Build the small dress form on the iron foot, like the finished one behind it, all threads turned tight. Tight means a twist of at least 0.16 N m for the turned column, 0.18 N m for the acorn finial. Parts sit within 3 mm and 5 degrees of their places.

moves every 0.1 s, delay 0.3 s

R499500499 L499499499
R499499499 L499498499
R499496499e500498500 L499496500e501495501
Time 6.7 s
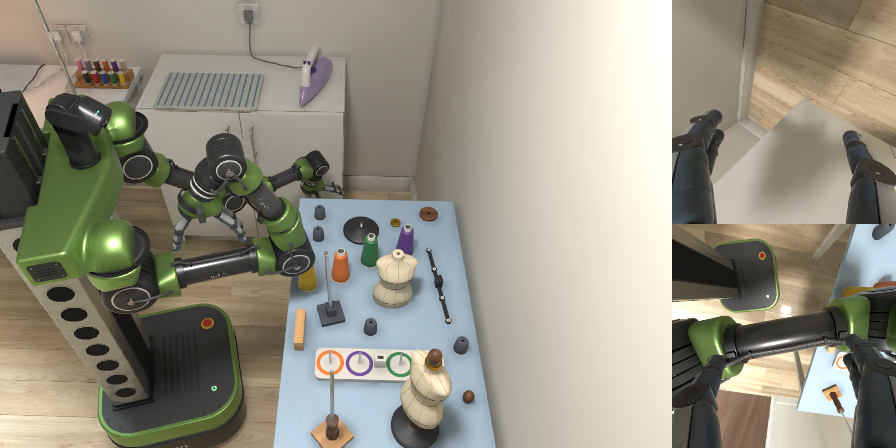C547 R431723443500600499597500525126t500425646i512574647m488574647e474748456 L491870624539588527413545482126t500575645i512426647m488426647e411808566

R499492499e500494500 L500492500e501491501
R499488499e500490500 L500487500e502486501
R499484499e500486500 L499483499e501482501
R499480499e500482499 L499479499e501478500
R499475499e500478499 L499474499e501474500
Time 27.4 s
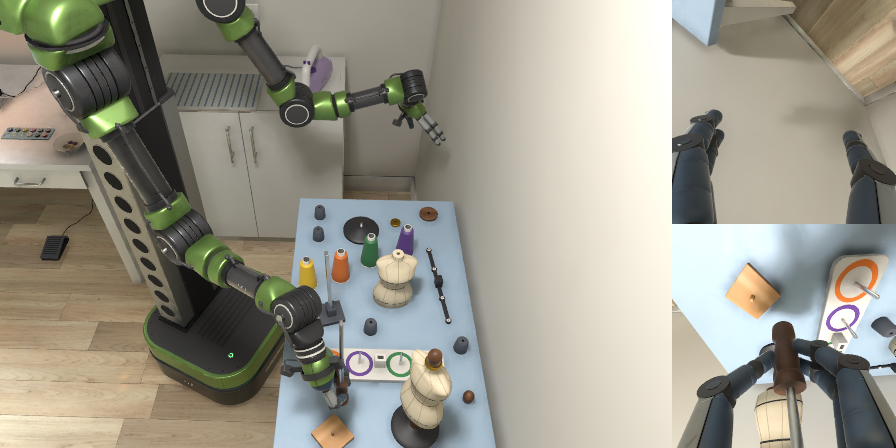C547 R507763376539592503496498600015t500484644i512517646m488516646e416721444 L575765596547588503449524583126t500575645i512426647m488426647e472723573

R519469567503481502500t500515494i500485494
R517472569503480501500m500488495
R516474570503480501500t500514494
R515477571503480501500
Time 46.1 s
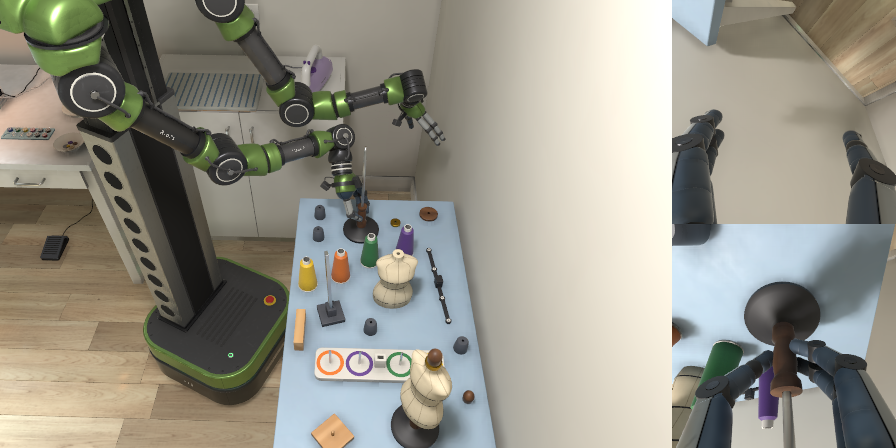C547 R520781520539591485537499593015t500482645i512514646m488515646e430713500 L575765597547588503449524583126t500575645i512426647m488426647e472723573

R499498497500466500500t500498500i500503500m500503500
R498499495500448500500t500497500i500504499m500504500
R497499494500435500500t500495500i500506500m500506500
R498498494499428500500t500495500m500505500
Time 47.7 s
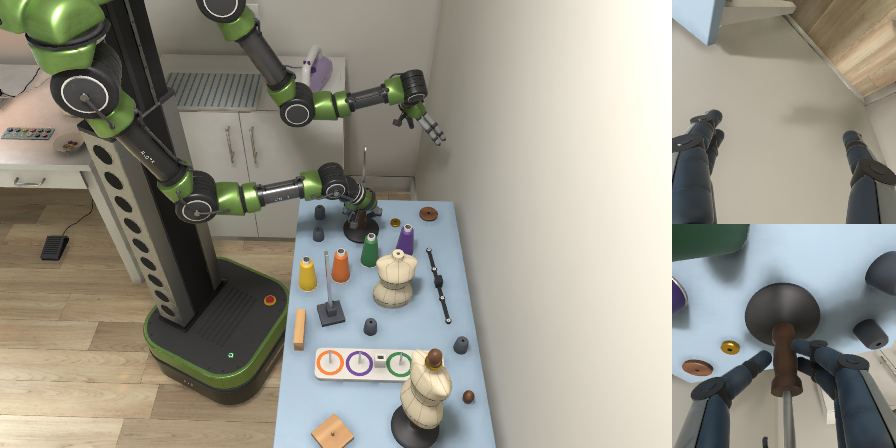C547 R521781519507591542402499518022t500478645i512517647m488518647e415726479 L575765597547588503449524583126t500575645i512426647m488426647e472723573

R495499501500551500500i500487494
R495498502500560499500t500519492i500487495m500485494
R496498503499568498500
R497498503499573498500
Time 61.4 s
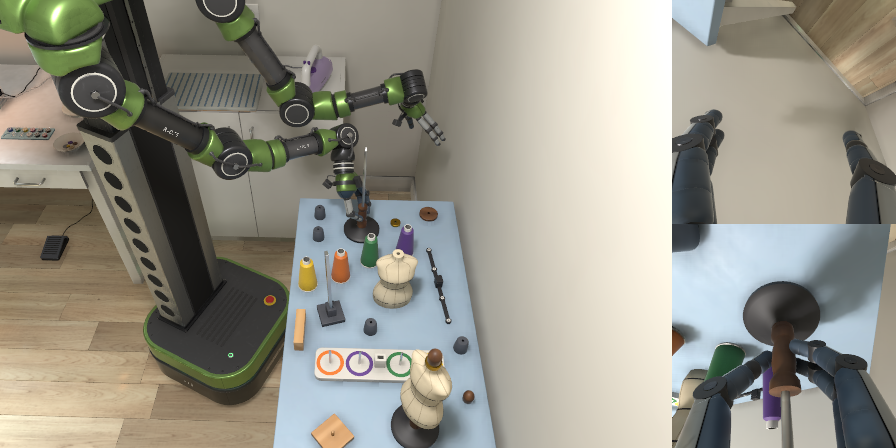C547 R521781520538591481545500589015t500482644i512514645m488514645e436708504 L575765597547588503449524583126t500575645i512426647m488426647e472723573

hold
hold
hold
R499497500500497500500t500512495i500491497m500492497
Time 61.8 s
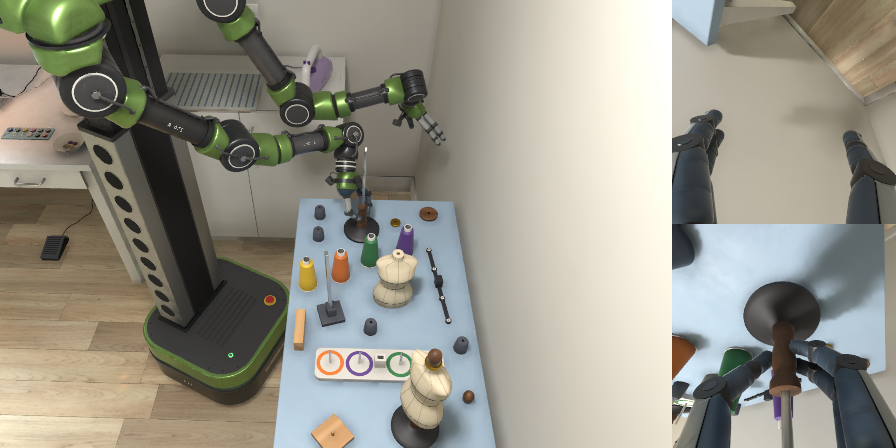C547 R521781520536591479551500586015t500482644i512514645m488514645e438706505 L575765597547588503449524583126t500575645i512426647m488426647e472723573

R499498499500490500500t500503499i500498499m500498499
R498498498500474500500t500499500i500501500m500501500
R498498497500457499500t500498500i500502500m500503500
R498499496500441499500t500498500i500503500m500504500
R498499494499431499500t500498500i500503500m500504500
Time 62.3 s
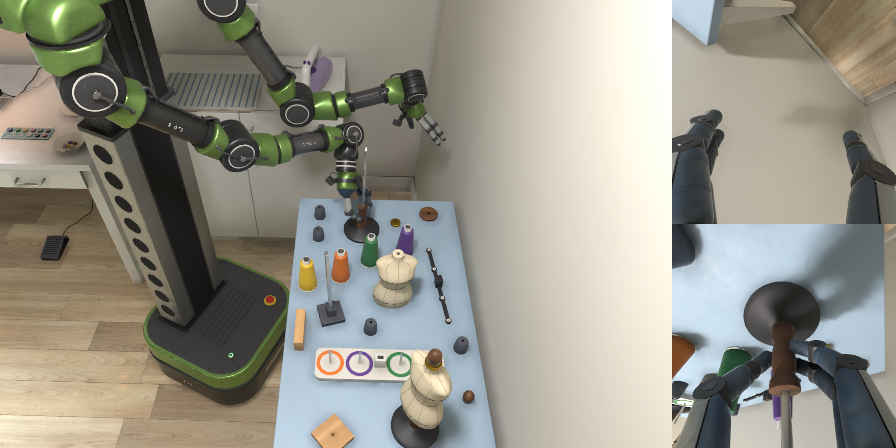C547 R521781520537591481546500589017t500480644i512515646m488514645e435709503 L575765597547588503449524583126t500575645i512426647m488426647e472723573

R498499493499426499500i500503500
R498498493499425499500
R499498494499427499500i500504500m500504500
R501499495500431499500t500501501i500499501m500500501
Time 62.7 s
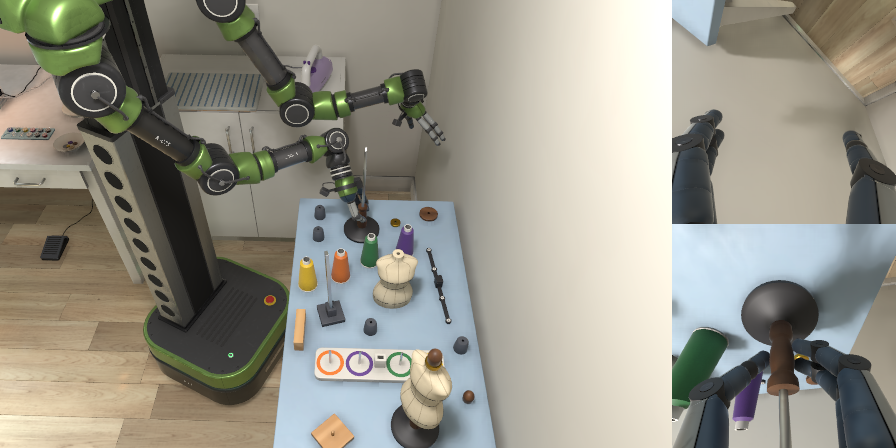C547 R521781520542591503497498600023t500477645i512518646m488518645e423720494 L575765597547588503449524583126t500575645i512426647m488426647e472723573

R502499496500437498500t500503501i500497501m500498501
R503498497501443498500
R503498497500456497500t500505500i500495500m500496500
R503498498500471498500t500500499m500496500
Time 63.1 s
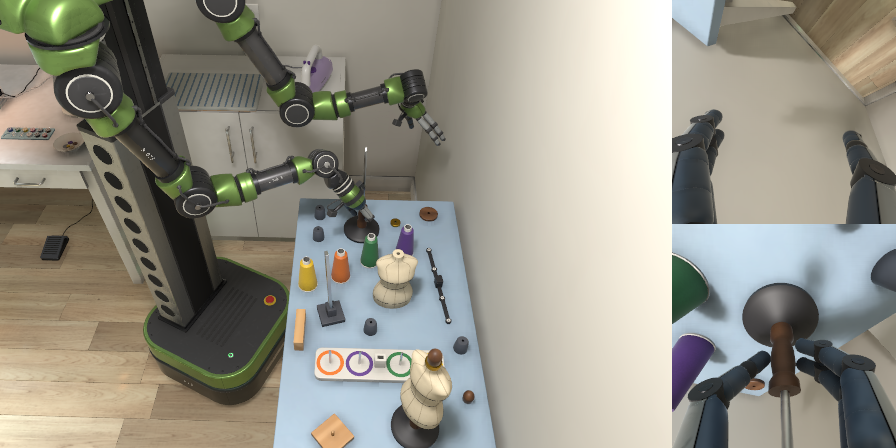C547 R521781520523591534421498561026t500477645i512520646m488520646e413726482 L575765597547588503449524583126t500575645i512426647m488426647e472723573

R501498499500486498500t500505498i500497499m500498499
R499498499500498499500t500512495i500491496m500493497
R497499499500514500500t500519492i500485493m500487494
R496499500500530500500m500487495
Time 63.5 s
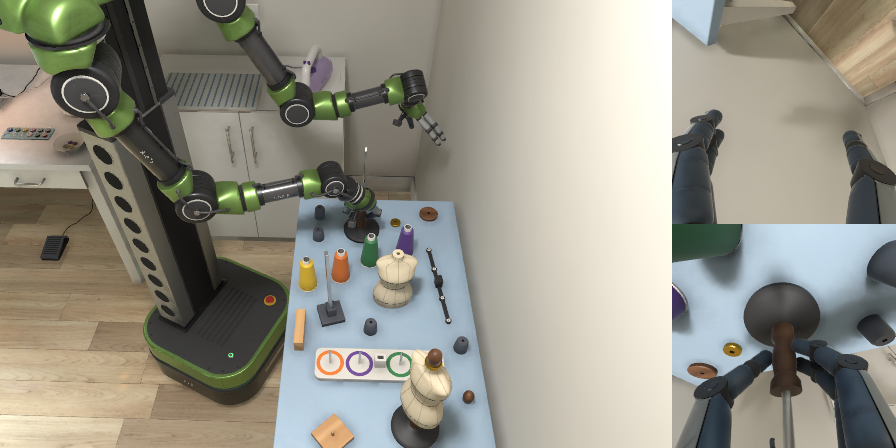C547 R522781519509591541403499522020t500480645i512517647m488517646e415726480 L575765597547588503449524583126t500575645i512426647m488426647e472723573

R495499501500545500500t500512496i500490497m500491497
R495498501500555499500t500514495i500489496m500489496
R495498502500564499500t500516494i500487496m500488496
R496498503500570498500t500519492i500486495m500487495
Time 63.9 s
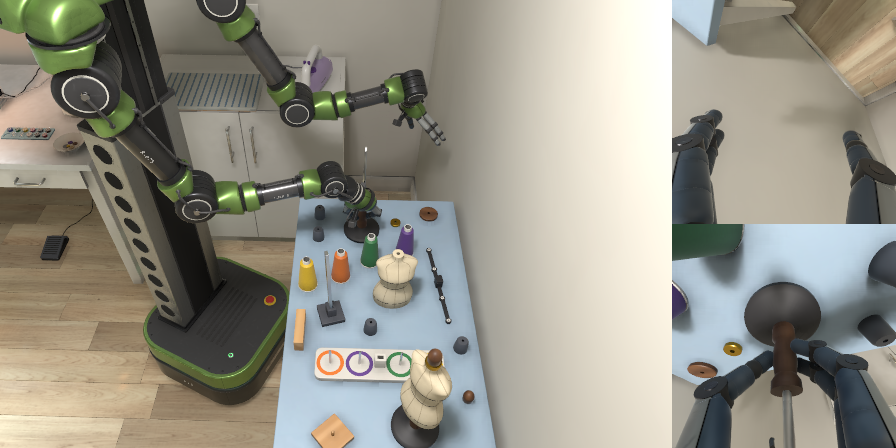C547 R522781519514591539406499535015t500482644i512515646m488515645e413726481 L575765597547588503449524583126t500575645i512426647m488426647e472723573

R497498503499575498500
R498498504499577498500
R499498504498576499500
R500498505498572499500
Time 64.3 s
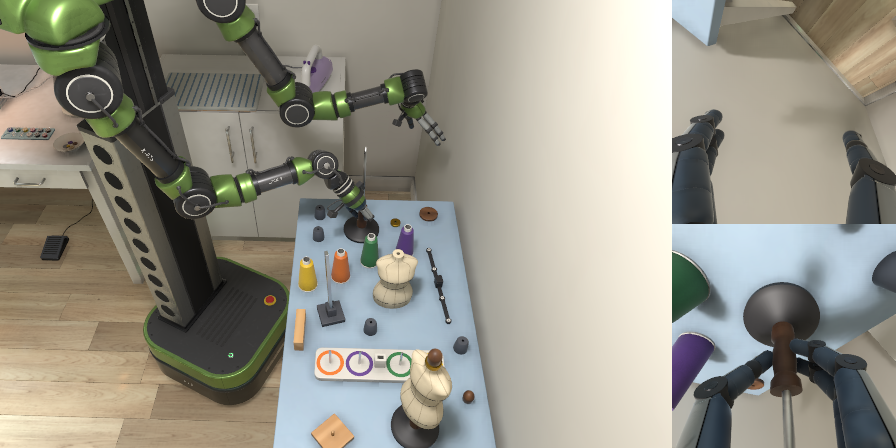C547 R521781520535591523448498585015t500482644i512515646m488515646e415725487 L575765596547588503449524583126t500575645i512426647m488426647e472723573

R500497504498559500500
R500497502499541500500t500518493i500487495
R499497500499522500500t500509497i500494498m500494498
R498497500499506500500t500499500i500500501m500501500
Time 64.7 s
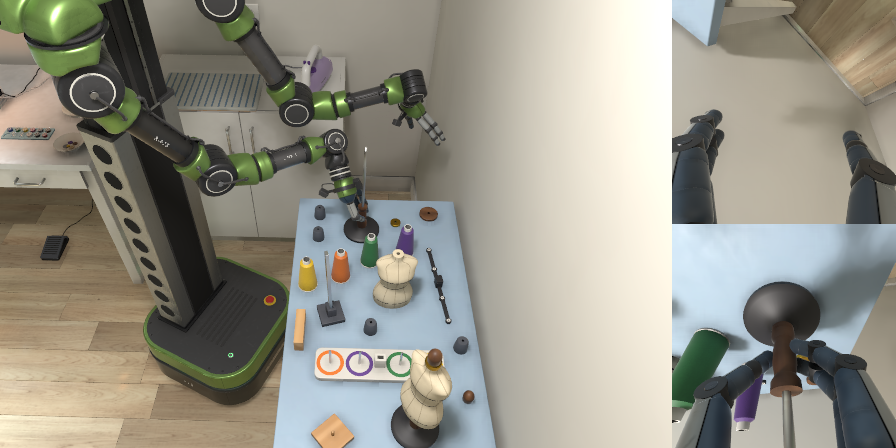C547 R521782520541591491524499597015t500482644i512515646m488515645e432712501 L575765597547588503449524583126t500575645i512426647m488426647e472723573

R498498499500487500500t500498500i500501500m500502500
R498498497500466500500t500498500i500503500m500503500
R498499496500447500500t500497500i500504500m500504500
R497499494500434500500i500504500
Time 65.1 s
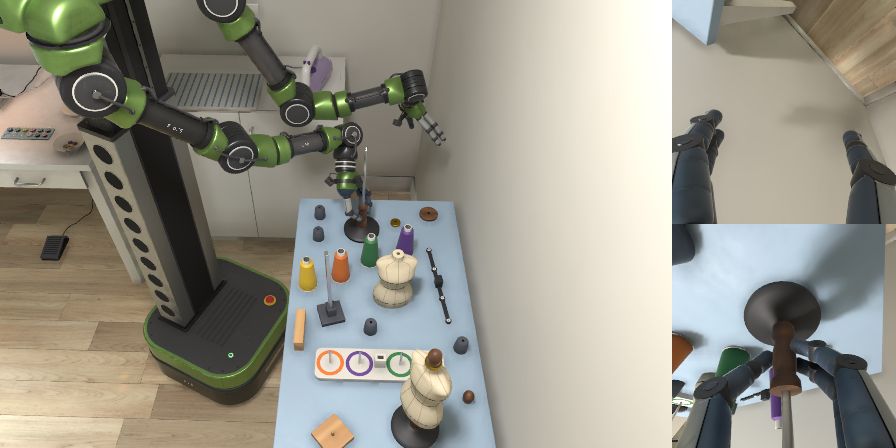C547 R521781520537591480548500588017t500481644i512515646m488516646e437707504 L575765597547588503449524583126t500575645i512426647m488426647e472723573

R498499494499428500500
R498498493499425499500i500504500m500503500
R499498494499426499500m500503500
R500498495500429499500t500499501i500503500
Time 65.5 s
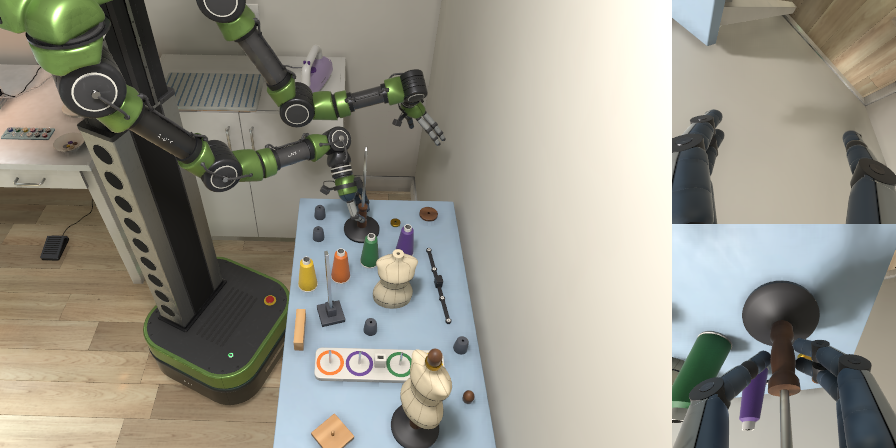C547 R521781520542591499505499600025t500477645i512519647m488519646e424718496 L575765597547588503449524583126t500575645i512426647m488426647e472723573

R502498496500434498500t500503501i500495500m500497501
R503498497501440498500i500495500
R504498497501451497500t500505500i500495500
R503498498501465498500t500499500i500495500m500495500
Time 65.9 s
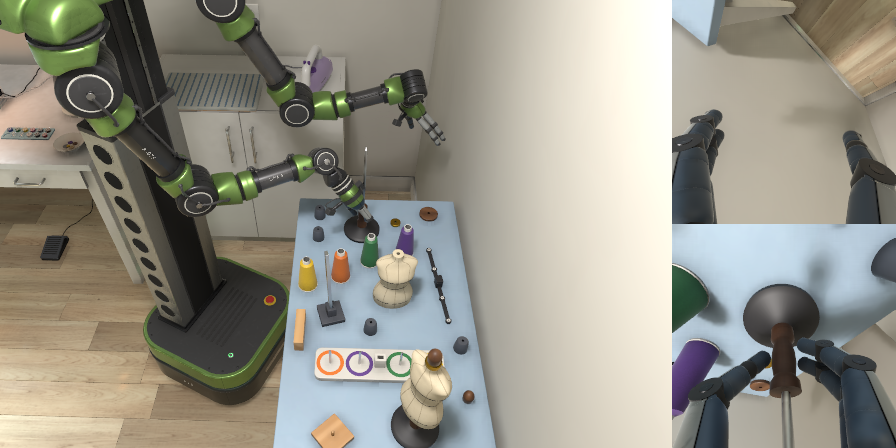C547 R521781520529591529432498573029t500476645i512523647m488522646e413726484 L575765597547588503449524583126t500575645i512426647m488426647e472723573

Rt500503499i500499499m500498499
R499498499500493499500t500510497i500494498m500493498
R498499499500508499500t500517494i500488496m500488496
R497499499500524500500t500520491i500484494m500484494
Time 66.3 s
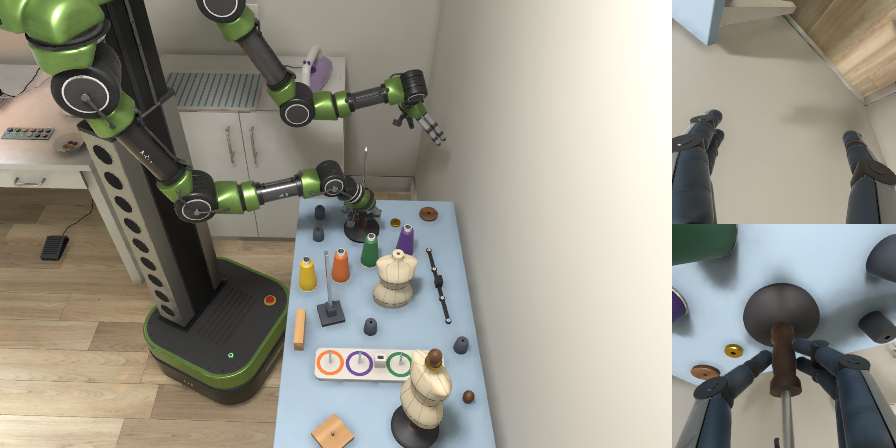C547 R522781519509591541402499522021t500479646i512517647m488518647e416725480 L575765597547588503449524583126t500575645i512426647m488426647e472723573

R495499500500539500500
R495499501500551500500
R495499502500560499500t500518492
R496498502499568498500i500487495
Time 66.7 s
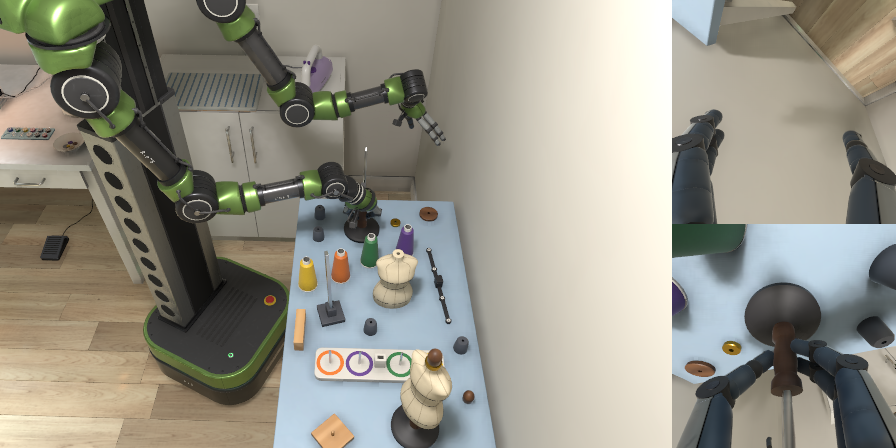C547 R522781519512591540405499531015t500483645i512515646m488516646e413726480 L575765597547588503449524583126t500575645i512426647m488426647e472723573

R496498503499573498500
R497498504499576498500
R498498504499576499500
R499498504498574499500
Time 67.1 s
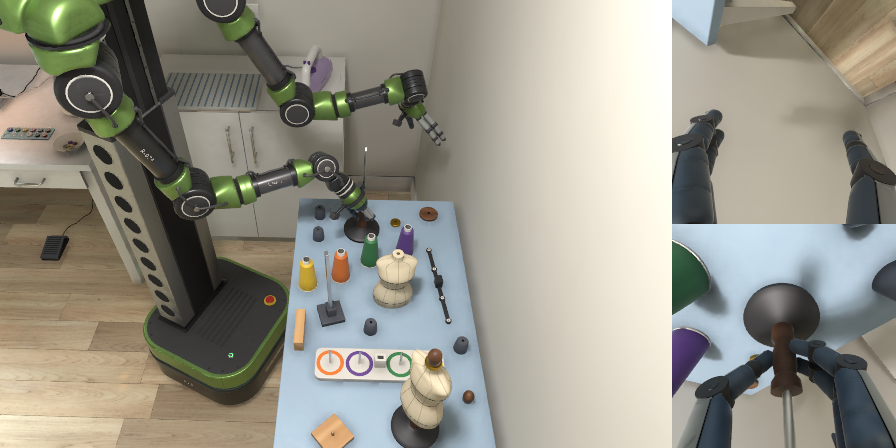C547 R521781520530591529434498575015t500482644i512514646m488515646e412726484 L575765597547588503449524583126t500575645i512426647m488426647e472723573

R500498504498566500500
R500497502498549500500
R500497501499531500500
R499497500499516500500
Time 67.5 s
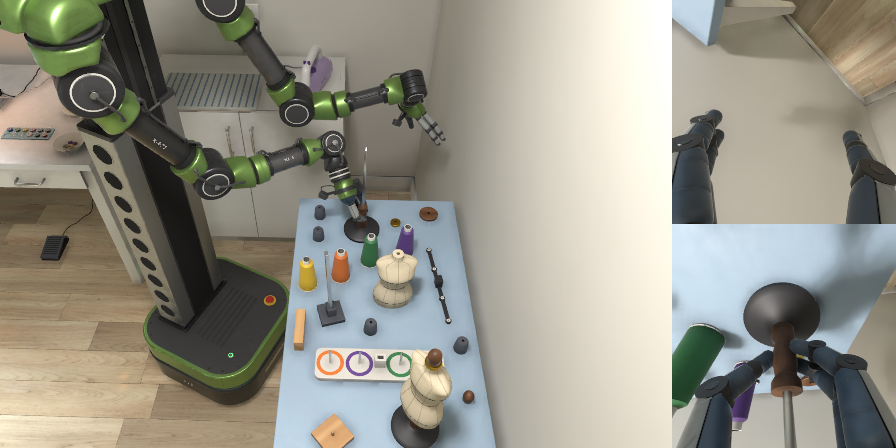C547 R521782520542591494517498599015t500483644i512515646m488515646e429714499 L575765597547588503449524583126t500575645i512426647m488426647e472723573

hold
hold
hold
hold
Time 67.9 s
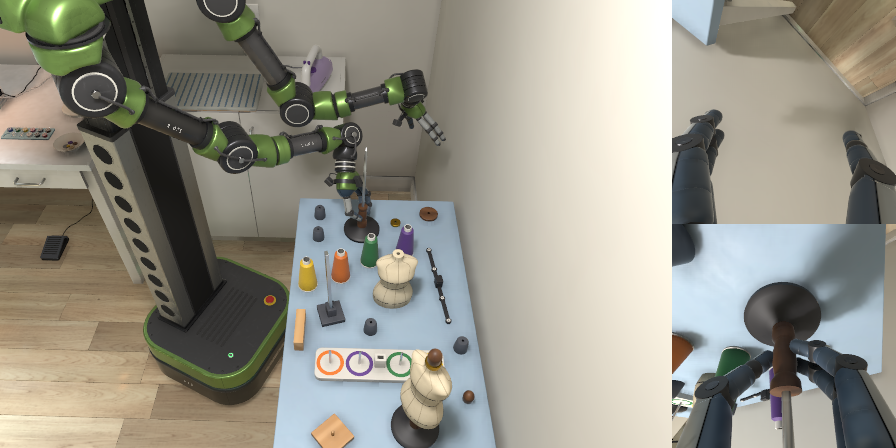C547 R521782520537591480549500587015t500482644i512515646m488515646e437707504 L575765597547588503449524583126t500575645i512426647m488426647e472723573

R499498499500497500500t500513495i500491497m500491496
R499498499500491500500t500503499i500498499m500498499
R499498498500474500500t500499500i500501500m500501500
R499498497500457500500t500498500i500502500m500502500
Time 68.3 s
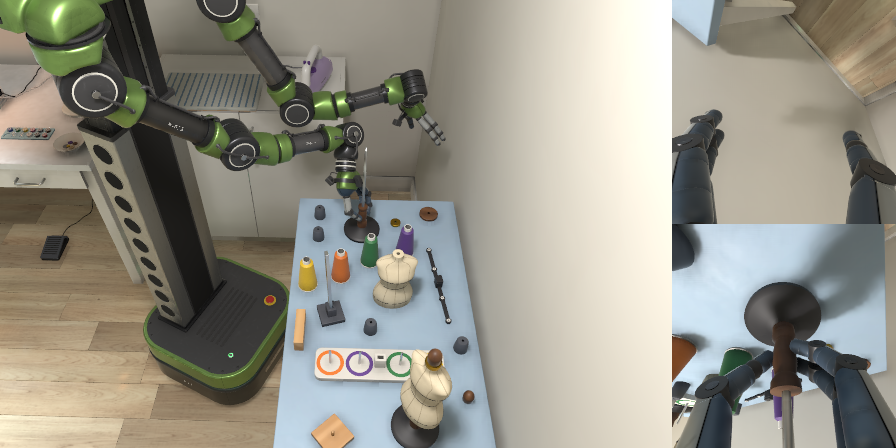C547 R521782520536591479551500586015t500482644i512515646m488515646e438705505 L575765597547588503449524583126t500575645i512426647m488426647e472723573

R498498495500440500500t500497500i500503500m500503500
R498499494500431500500t500497500i500505500m500507500
R498499493499426499500t500496500i500506500
R498499494499425499500
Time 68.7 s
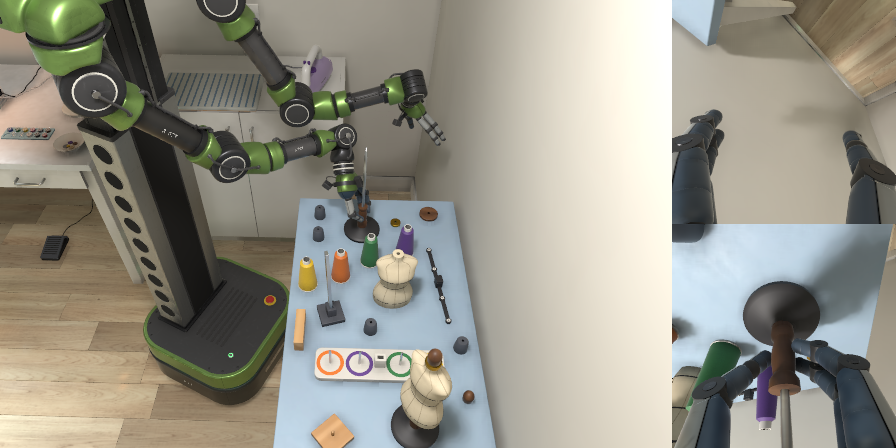C547 R522781520541591494516499599021t500479645i512518646m488517646e427716498 L575765597547588503449524583126t500575645i512426647m488426647e472723573

R499499495499427498500t500499500m500502500
R500499495500431498500t500502501i500499501m500499501
R502498496501436498500t500509501i500494501m500496501
R503498496501443498500t500504500i500496500
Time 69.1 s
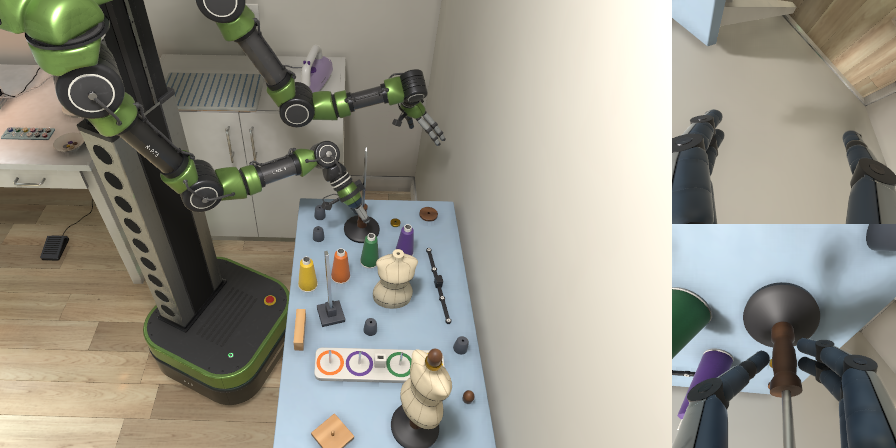C547 R521782520534591522449498586030t500475645i512523646m488523646e416724488 L575765597547588503449524583126t500575645i512426647m488426647e472723573

R503497497501456498500t500501500i500495500m500494500
R502498498500471498500t500503499i500499500m500498499
R501498499500486498500t500510497i500495498m500495498
R499499499500498499500t500517494i500490496m500490496
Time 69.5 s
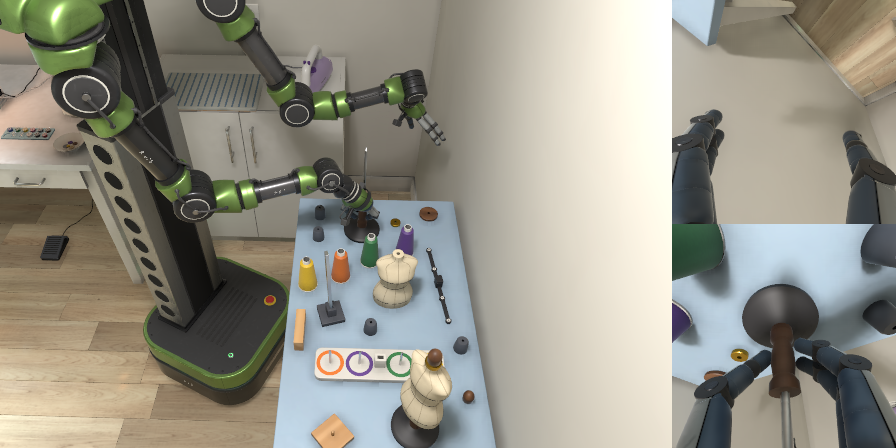C547 R521781519511591540405498530023t500479646i512519647m488519647e414726480 L575765597547588503449524583126t500575645i512426647m488426647e472723573

R497500500500515500500t500519492i500487495m500486495
R495499500500530500500t500519491i500487495m500485494
R494499501500545500500t500519491m500484494
R494499502500555499500m500485494
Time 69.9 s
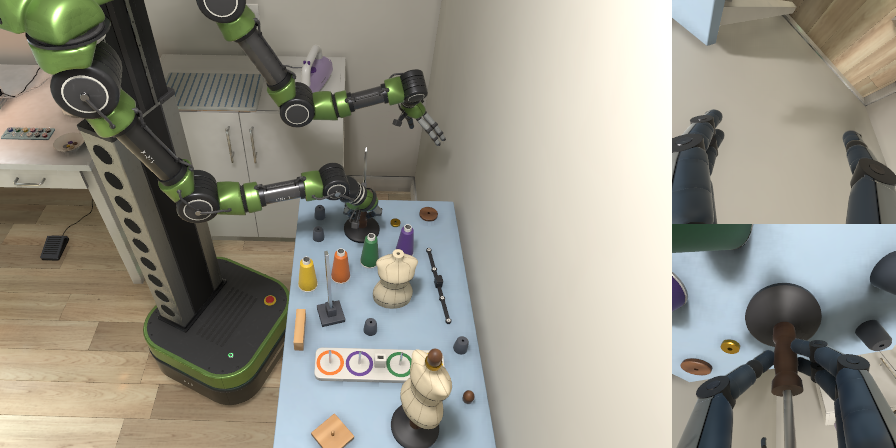C547 R522781519508591541402500519016t500483645i512516645m488517646e416725479 L575765597547588503449524583126t500575645i512426647m488426647e472723573

R495498502500564499500
R496498503499570498500
R498498504499575498500
R499498504499577498500
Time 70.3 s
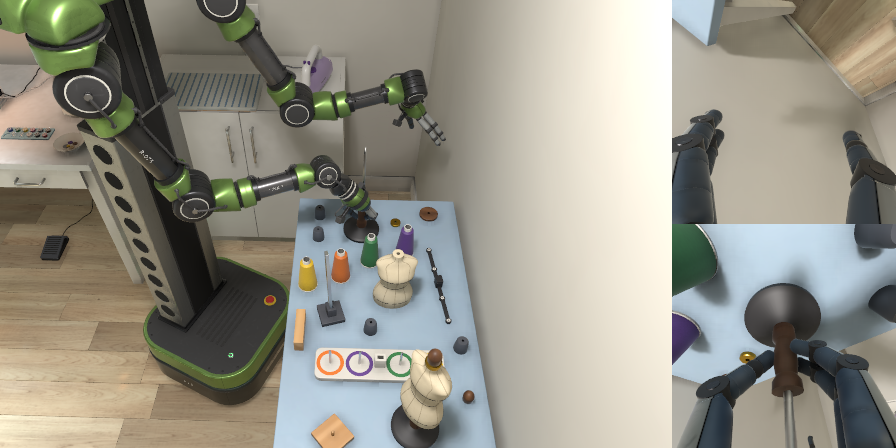C547 R521781519524591534420498560015t500483645i512515645m488516646e412727482 L575765597547588503449524583126t500575645i512426647m488426647e472723573

R500498505498576498500
R501498505498573499500
R501497504498559499500
R500497502498542500500
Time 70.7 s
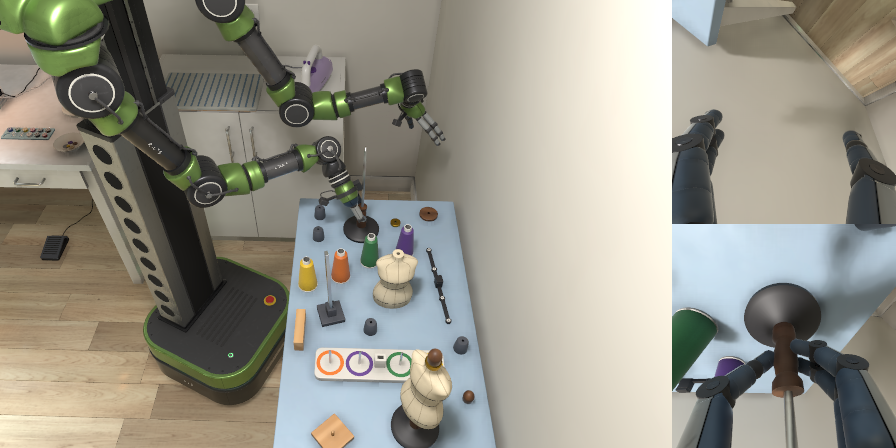C547 R521782520541591508486498599015t500483644i512515645m488516646e418723490 L575765597547588503449524583126t500575645i512426647m488426647e472723573

R499497500498524500500
R499497499499512500500
hold
hold
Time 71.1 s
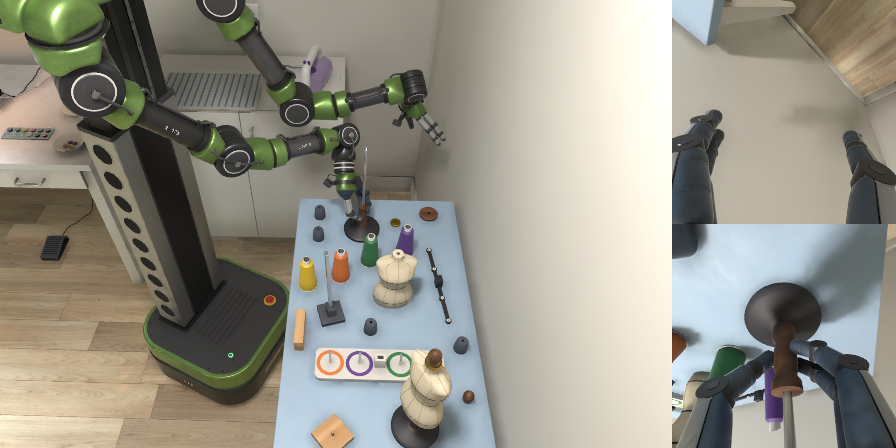C547 R521782520537591480547500588015t500483644i512515645m488516646e437707504 L575765597547588503449524583126t500575645i512426647m488426647e472723573

hold
hold
R500497500500497499500t500509497i500494498m500493498
R500497501500491499500t500499500i500501500m500500501
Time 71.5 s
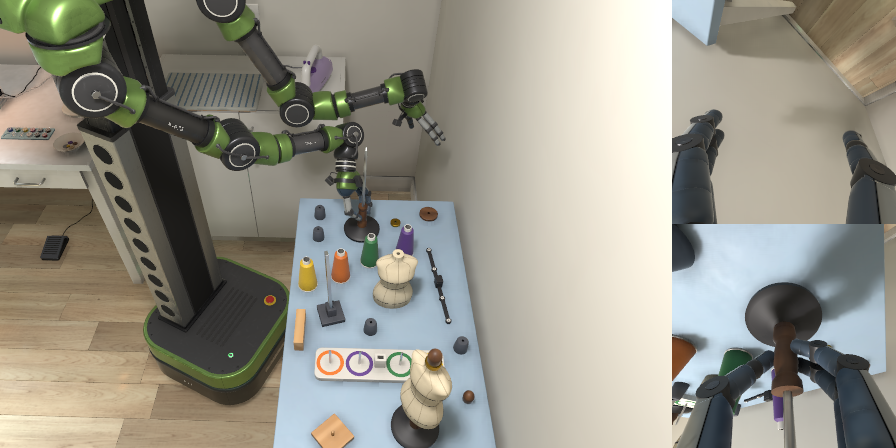C547 R521782520536591479551500586015t500483644i512515645m488516646e438705505 L575765597547588503449524583126t500575645i512426647m488426647e472723573

R500498500500475499500t500498500i500502500m500502500
R499498498500457500500t500498500i500503500m500503500
R498499496500441500500t500498499i500504500m500504499
R498499494499431500500t500498499m500504500
R498498494499426499500
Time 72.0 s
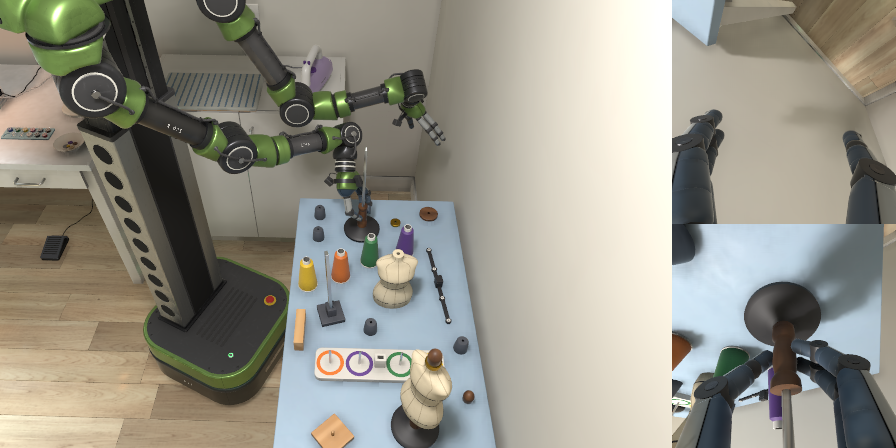C547 R521781521539591485538499592020t500480645i512517645m488517646e432712501 L575765597547588503449524583126t500575645i512426647m488426647e472723573

R499498494499424499500
R499498495499427499500t500499501i500502501m500502501
R501499495500431498500i500500501m500499500
R502499496500437498500t500502501i500497501m500496500
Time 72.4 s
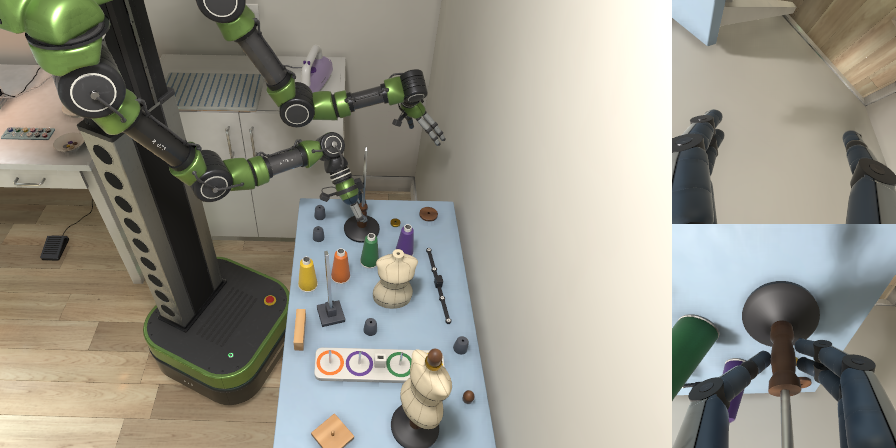C547 R521782521538591515467498595026t500477644i512520645m488521646e416724488 L575765597547588503449524583126t500575645i512426647m488426647e472723573

R503498496501443498500t500503501m500495500
R503497497501456498500t500504500i500496500m500495500
R502497497501471498500t500499500i500495500m500496500
R501499498t500505498i500497499m500497499
